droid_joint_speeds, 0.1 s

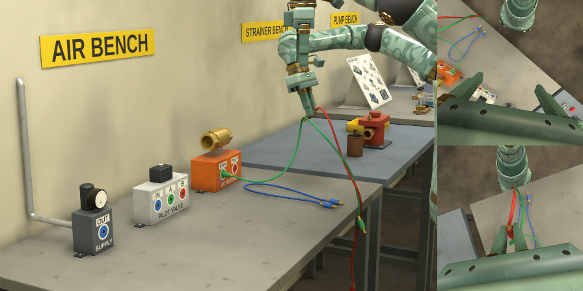R joints 131 58 -126 91 -95 118 -162, 428 -354 1115, -30 17 -94, 52 86 -1, 14. L joints 136 -1 -105 54 -94 128 -171, 482 -4 1304, 0 0 -100, 0 100 0, 110. Torso joints 359. Base. Camera 584 1553 1434, 6 -97 -22, -100 -6 -1

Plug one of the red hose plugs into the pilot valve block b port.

[0.00, 0.00, 0.00, 0.00, 0.00, 0.00, 0.00, 1.00, 0.00, 0.00, 0.00, 0.00, 0.00, 0.00, 0.00, 0.00, 0.000, 0.000, 0.000, 0.00]
